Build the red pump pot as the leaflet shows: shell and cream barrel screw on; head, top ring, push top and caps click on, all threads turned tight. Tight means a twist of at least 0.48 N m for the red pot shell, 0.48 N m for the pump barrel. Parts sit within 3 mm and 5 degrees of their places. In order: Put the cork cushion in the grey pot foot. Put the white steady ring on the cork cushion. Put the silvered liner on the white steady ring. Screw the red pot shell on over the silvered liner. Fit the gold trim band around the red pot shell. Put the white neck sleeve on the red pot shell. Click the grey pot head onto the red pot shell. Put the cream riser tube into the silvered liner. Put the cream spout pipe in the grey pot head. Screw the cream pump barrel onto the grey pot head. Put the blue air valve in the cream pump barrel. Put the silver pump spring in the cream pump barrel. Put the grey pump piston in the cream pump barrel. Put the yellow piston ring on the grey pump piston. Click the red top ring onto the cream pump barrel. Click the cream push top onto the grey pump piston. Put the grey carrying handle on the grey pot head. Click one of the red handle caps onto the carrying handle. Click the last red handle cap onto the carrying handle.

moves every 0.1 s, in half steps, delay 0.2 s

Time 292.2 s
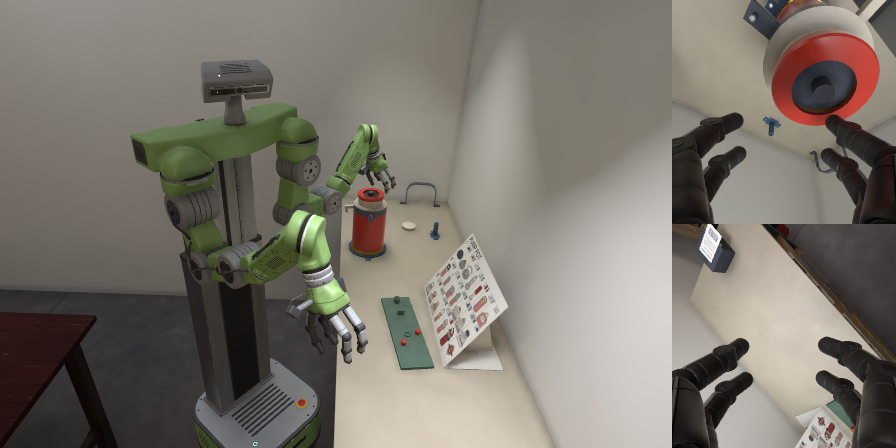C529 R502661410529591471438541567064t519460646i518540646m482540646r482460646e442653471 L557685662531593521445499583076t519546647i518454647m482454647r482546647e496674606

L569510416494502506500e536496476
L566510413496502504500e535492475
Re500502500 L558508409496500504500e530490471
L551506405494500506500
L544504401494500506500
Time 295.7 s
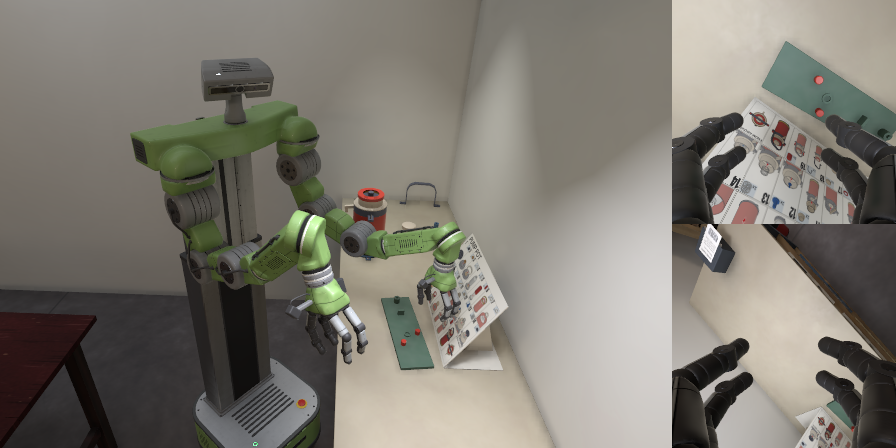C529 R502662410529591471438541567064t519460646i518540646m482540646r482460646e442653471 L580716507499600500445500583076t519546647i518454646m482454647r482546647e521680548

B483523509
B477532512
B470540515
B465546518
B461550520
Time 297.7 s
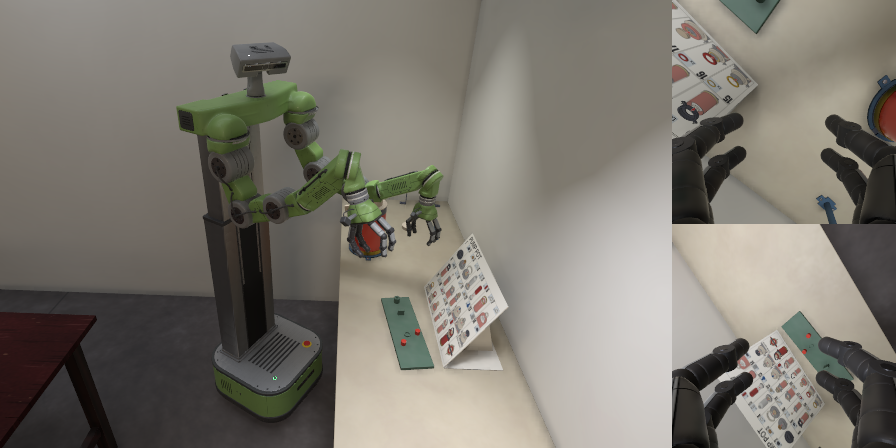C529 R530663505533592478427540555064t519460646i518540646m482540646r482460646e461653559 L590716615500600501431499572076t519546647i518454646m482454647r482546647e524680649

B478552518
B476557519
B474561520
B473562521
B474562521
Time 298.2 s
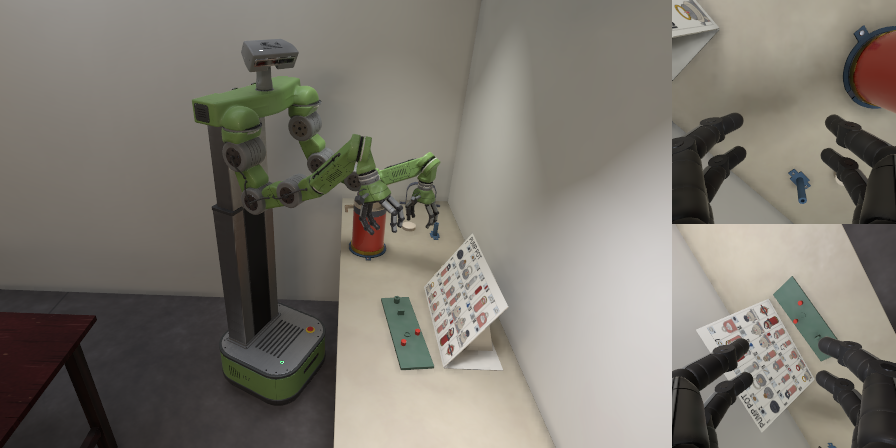C529 R542661543535591479424541550064t519460646i518540646m482540646r482460646e470653591 L595716655499600500427500568076t519546647i518454646m482454647r482546647e528680685

B475559520
B476556519
B478549517
B482542514
B487533511
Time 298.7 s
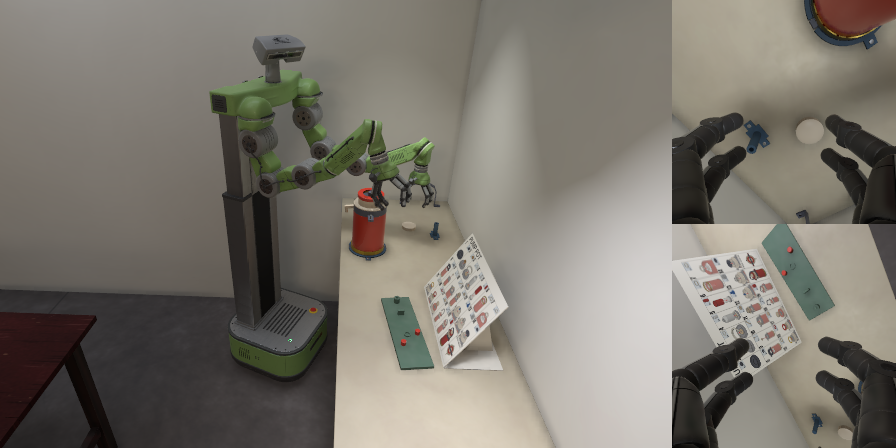C529 R554661585536591481420541544064t519460646i518540646m482540646r482460646e478653626 L599716701499600499422500562076t519546647i518454646m482454647r482546647e529680724

B491523507
B495512504
hold
hold
hold
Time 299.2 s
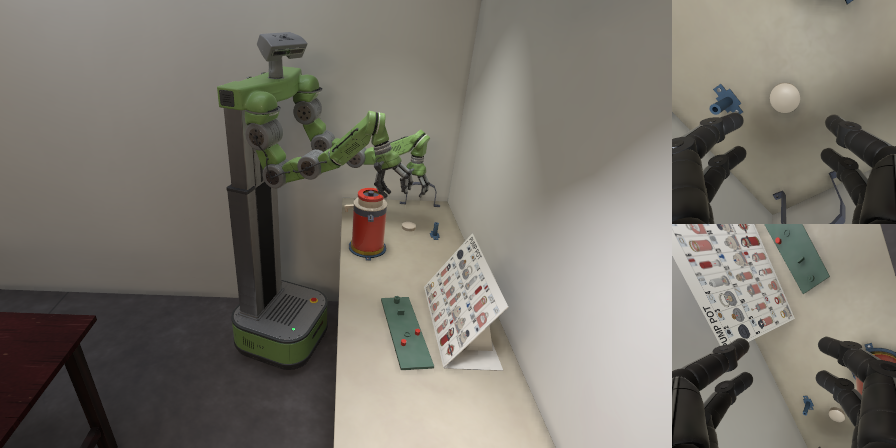C529 R558661602536591482419541542064t519460646i518540646m482540646r482460646e481653639 L599716719499600499420500560076t519546647i518454646m482454647r482546647e529679738

hold
hold
hold
hold
hold
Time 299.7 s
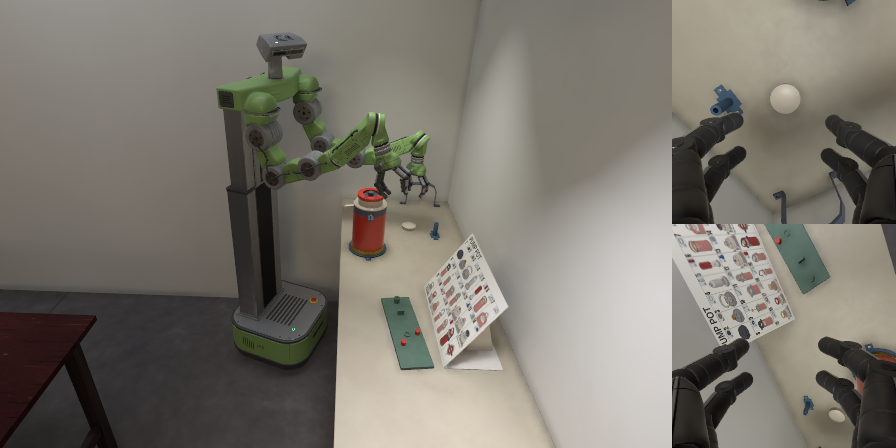C529 R558662601537591483419541542064t519460646i518540646m482540646r482460646e481653639 L599716718499600500420500560076t519546647i518454646m482454647r482546647e529680738

hold
L497516500
L497538503e496518502
L497562503
L497578503
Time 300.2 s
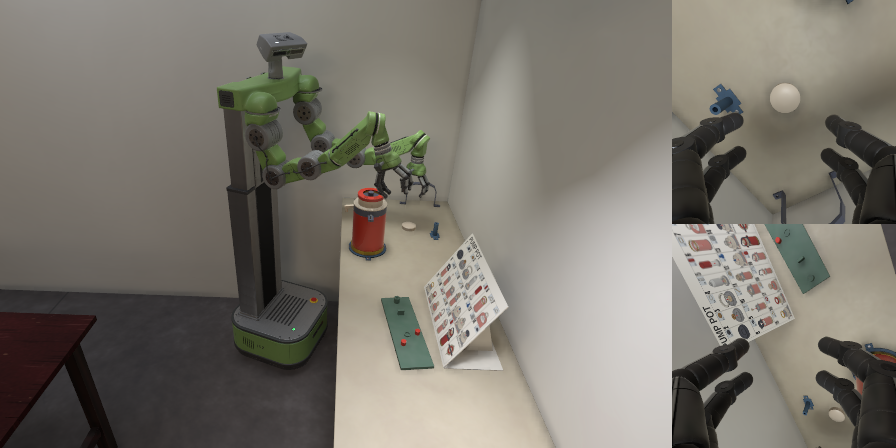C529 R558662601537591483419540542064t519460646i518540646m482540646r482460646e481653639 L599719719499600500420499560076t519546647i518454646m482454647r482546647e529682738

L497590503
L499594501
L497590500
L496582502500500497500
L496562502
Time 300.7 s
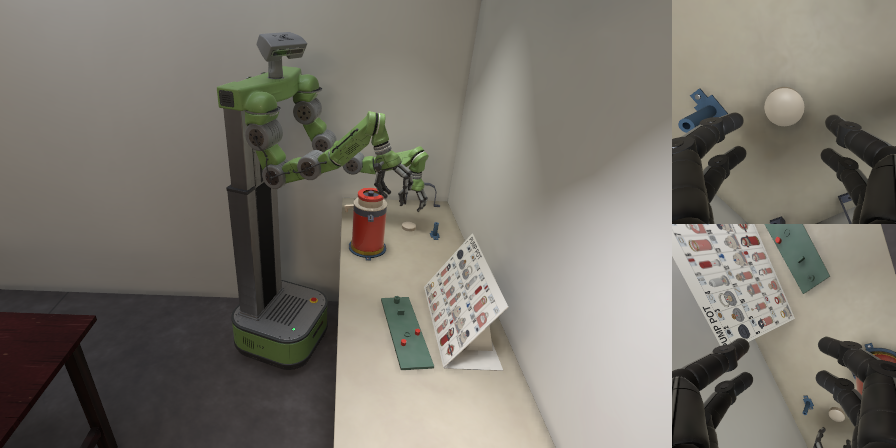C529 R558662601537591483419541542064t519460646i518540646m482540646r482460646e481653639 L599741719499600500420499560076t519546647i518454646m482454647r482546647e526690739

L496542502
L499520501
hold
hold
L497498500
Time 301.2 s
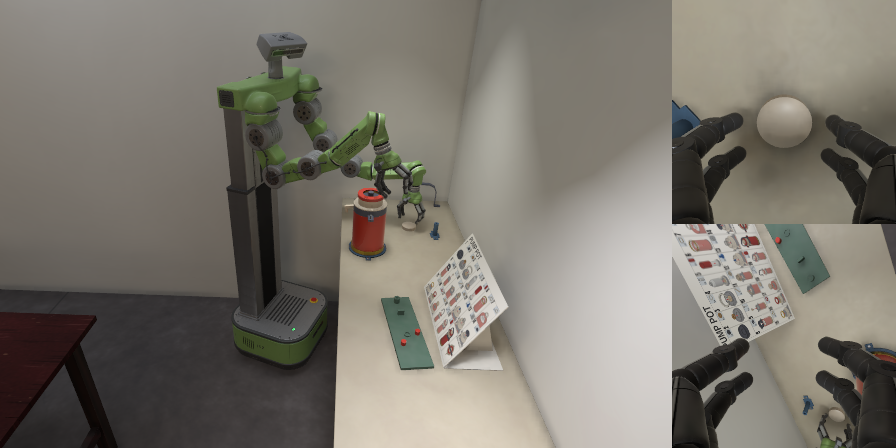C529 R558662601537591483419541542064t519460646i518540646m482540646r482460646e481653639 L599753719500600500420500560076t519546646i518454646m482454647r482546647e524693739

L497500500
L497510503
L497522503
L497532503
L499534501
L499532501
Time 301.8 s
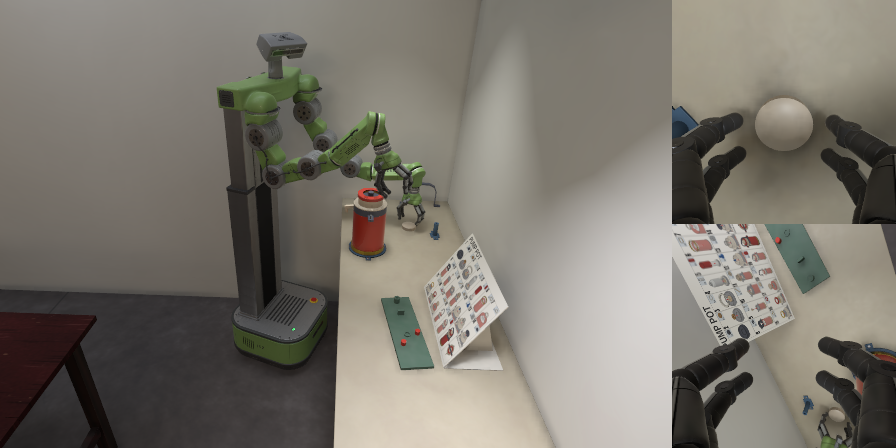C529 R558662601537591483419541542064t519460646i518540646m482540646r482460646e481653639 L599756719500600500420500560076t519546647i518454646m482454647r482546647e524693739

L497524500
L497512500
hold
hold
Lt500497500i500503500m500503500r500497500
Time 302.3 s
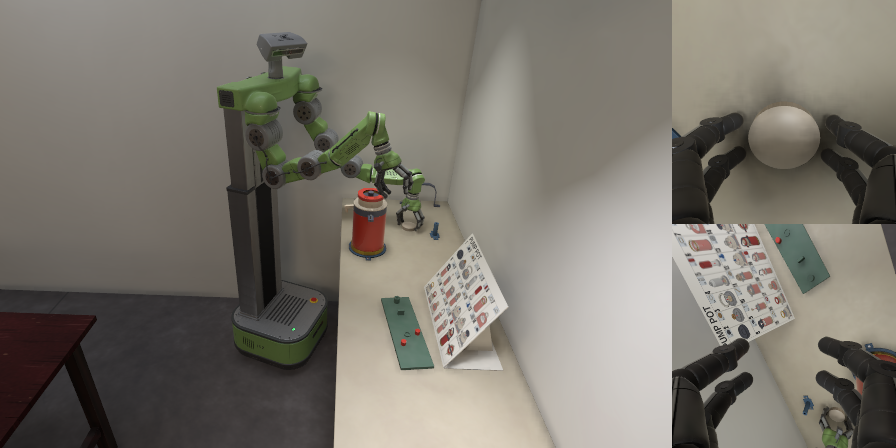C529 R558662601537591483419541542064t519460646i518540646m482540646r482460646e481653639 L599763719500600500420500560076t519546646i518454646m482454647r482546647e524693739

Lt500495500i500505500m500505500r500495500
Li500505500r500495500
Lt500495500i500505500m500505500r500495500
Lt500495500i500505500m500505500r500495500
Lt500495500i500505500m500505500r500495500
Lt500495500i500505500m500505500r500495500
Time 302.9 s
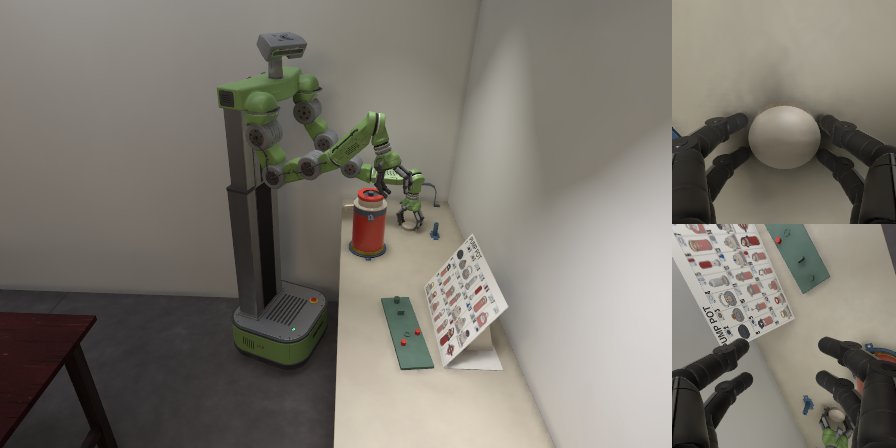C529 R558662601537591483419541542064t519460646i518540646m482540646r482460646e481653639 L599763720500600500420500560063t519539647i518460646m482460647r482540647e524693739

Lt500495500i500505500m500505500r500495500
Lt500499500i500501500m500501500r500499500
Lt500487497i500519496m500520496r500481496
Lt500474493i500538488m500538488r500463488
Lt500465487i500549479m500549479r500451479
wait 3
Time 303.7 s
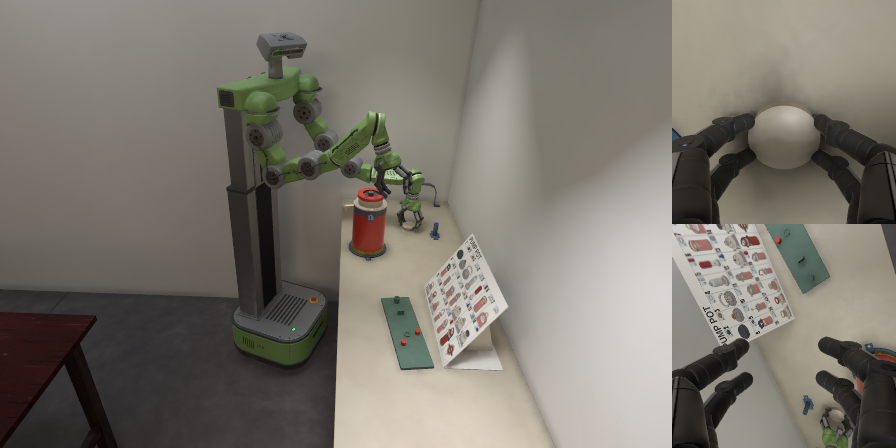C529 R558662601537591483419541542064t519460646i518540646m482540646r482460646e481653639 L599763720500600500420500560052t520534646i518466646m482466646r482535646e524693739

hold
hold
L499498501
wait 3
R496494502 L496492502
R496484502e504486498 L496482502e501486499
R497468500e504470498 L499466501e503468500
R497452500e504454498 L499452501e504456498
R496446502e506448497 L497446500e501456499
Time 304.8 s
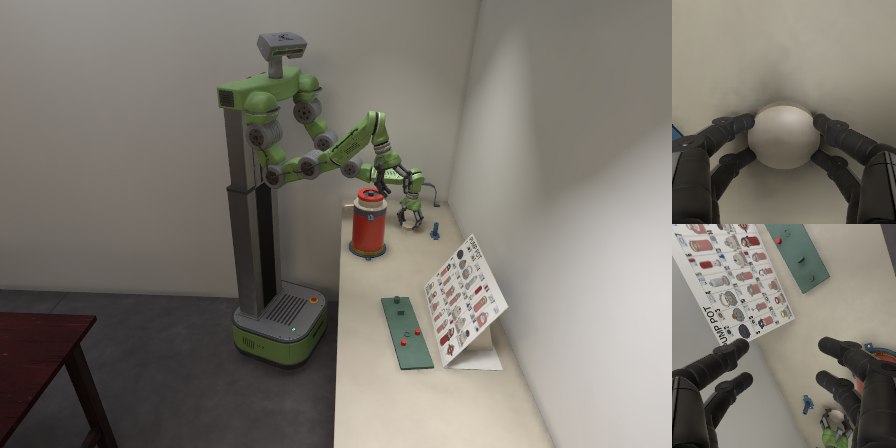C529 R558659601537591483419540542064t519460646i518540646m482540646r482460646e481649639 L599761720500600500420500560052t520533646i518466646m482466646r482535646e524691739

R496450502e504454498 L497450500e503456497
R499458501e504460498 L497456500e504456498
R499460501e504460498 L497460500e504456498
R499460501e504462498 L497460500e504456498
R496458502e504460498 L499458501e504456498
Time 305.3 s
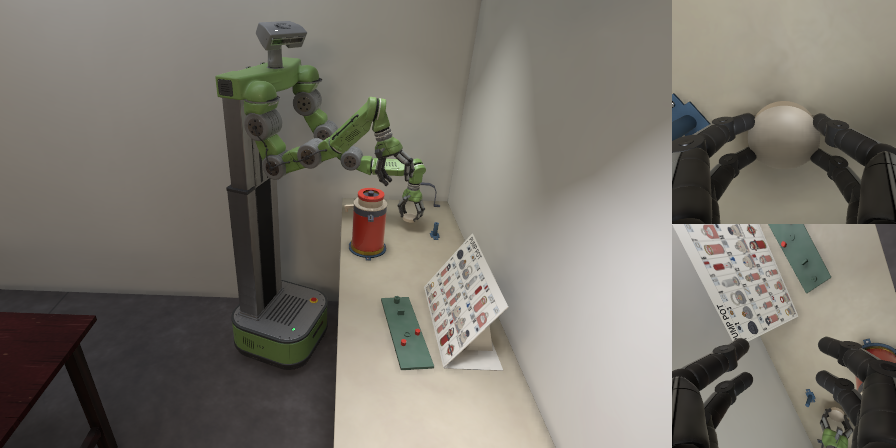C529 R558647601537591483419541542064t519460646i518540646m482540646r482460646e481637639 L599748720500600500420500560052t520533646i518466646m482466646r482535646e524680739

R496460502e501460499 L499458501e504456498
R496462502e501462499 L497462500e504456498
R497472500e501472499 L497472500e504456498
L497484500
hold
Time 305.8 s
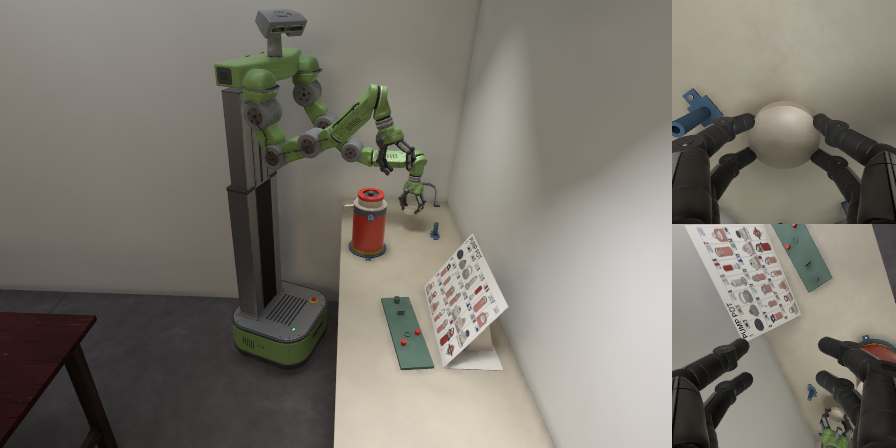C529 R558637601537591483419541542064t519460646i518540646m482540646r482460646e481628639 L599739720500600500420500560052t520533646i518466646m482466646r482535646e524670739

Lt498468488i501547479m501547479r501453479
Li501547479m501547479r501453479
Li501547479m501547479r501453479
L496494499i501547479m501547479r501453479
L490476493i501547480m501547479r501453480
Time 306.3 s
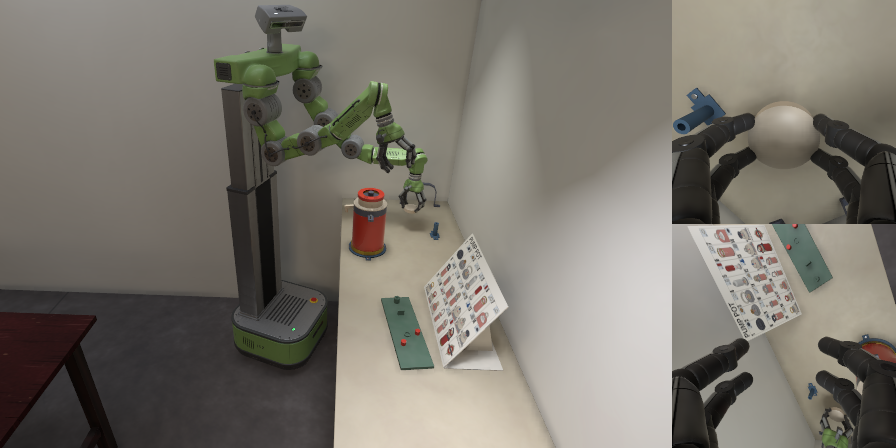C529 R558637601537591483419540542064t519460646i518540646m482540646r482460646e481628639 L599738720500600500420500560052t519533646i518466646m482466646r482535646e524669739

L484454485500498500500i501547480m501547479r501453480
L478428474i501547479m501547479r501453479
L474410467i502547479m502547479r502453479
L469398463i502547479m502547479r502453479
L468398461500500500500i502547479m502547479r502453479
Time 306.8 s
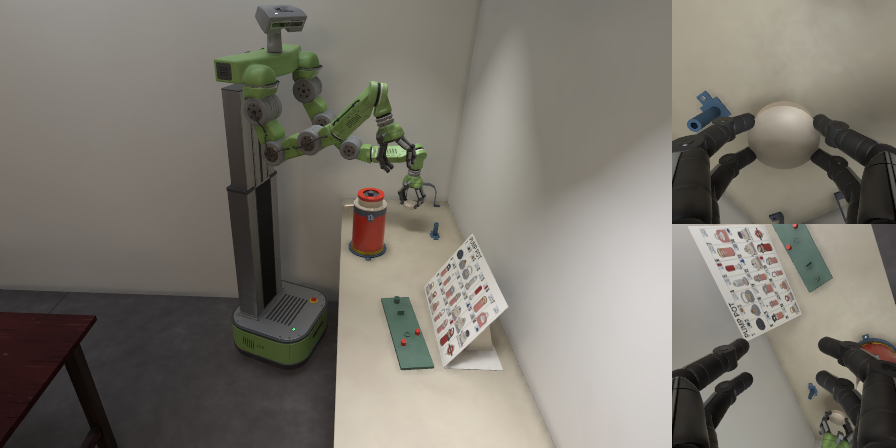C529 R558637601537591483419540542064t519460646i518540646m482540646r482460646e481628639 L596727716500600500420500559052t519533646i518466646m482466646r482534646e521670738

L468396461i502547479m502547479r502453479
L465400458i502547479m502547479r502453479
L459406453i502547479m502547479r502453479
L451414448i502547480m502547479r502453480
L438430441i502547479m502547479r502453479
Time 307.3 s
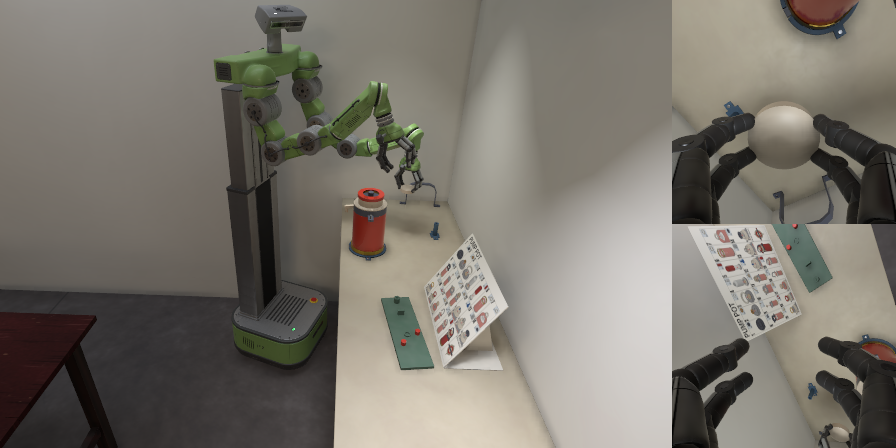C529 R558637601537591483419540542064t519460646i518540646m482540646r482460646e481628639 L588701705502600500420501559052t519533646i518466646m482466646r482534646e519664733

L426446435i502547479m502547479r502453479
L416470431i502547479m502547479r502453479
L411488432i502547479m502547479r502453479
L408498434i502547479m502547479r502453479
L406500439i502547479m502547479r502453479
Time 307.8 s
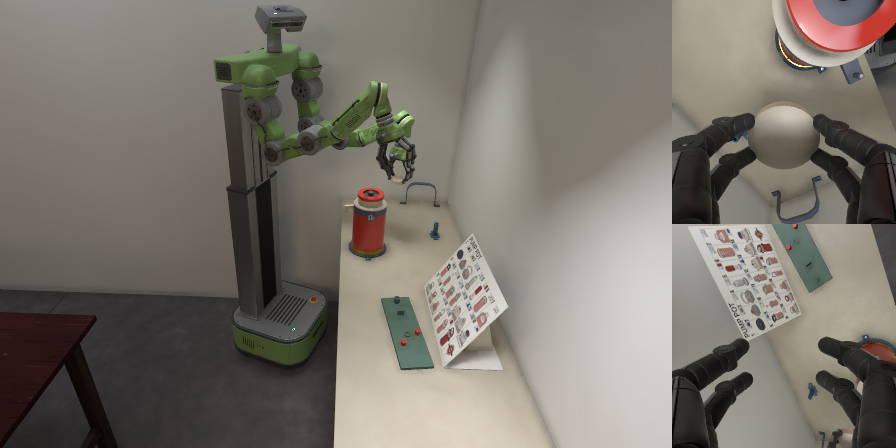C529 R558637601537591483419540542064t519460646i518540646m482540646r482460646e481628639 L570688689501600500420501559052t519533646i518466646m482466646r482534646e508654728

L407500444i502547479m502547479r502453479
L411498451i502547479m502547479r502453479
L430498464i502547479m502547479r502453479
L453500477i502547479m502547479r502453479
L476500491i502547479m502547479r502453479
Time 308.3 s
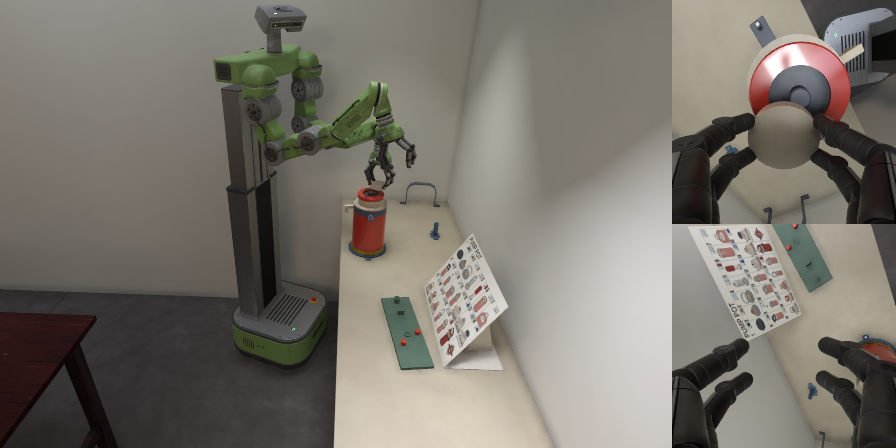C529 R558637601537591483419540542064t519460646i518540646m482540646r482460646e481628639 L547688675501600500420501559052t519533646i518466646m482466646r482534646e496653726

Li502547479m502547479r502453479
Li502547479m502547479r502453479
Li502547479m502547479r502453479e496464504
Li502547479m502547479r502453479
Li502547480m502547479r502453480
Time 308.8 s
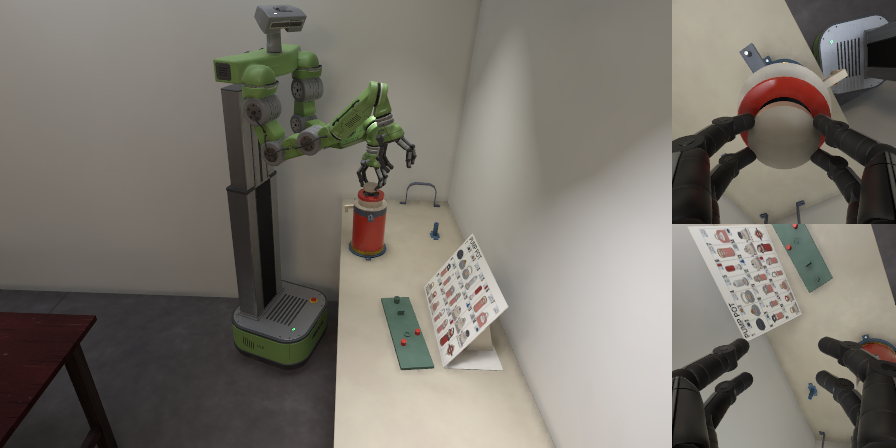C529 R558637601537591483419540542064t519460646i518540646m482540646r482460646e481628639 L543688672501600500420500559052t519533646i518466646m482466646r482534646e495653726

L497506503i502547480m502547479r502453480
R497498503 L499518504i502547480m502547479r502453480e501508499
L500524503503500500500i502547479m502547479r502453479e500508500
L500524503i502547480m502547479r502453480e499506501
L499520501i502547480m502547479r502453480e499508501
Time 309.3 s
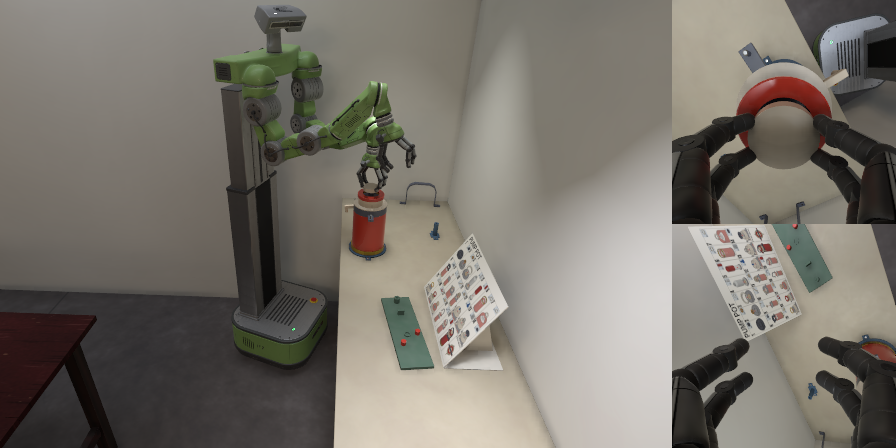C529 R558637601537591483419541542064t519460646i518540646m482540646r482460646e481628639 L543690673500600500420500559052t519533646i518466646m482466646r482534646e494655727

L497518503499500499500i502547480m502547479r502453480e497508503
L497516503i502547479m502547478r502453479
L497518503i502547479m502547479r502453479
L497520503i502547480m502547479r502454480
Li502547480m502547479r502454480
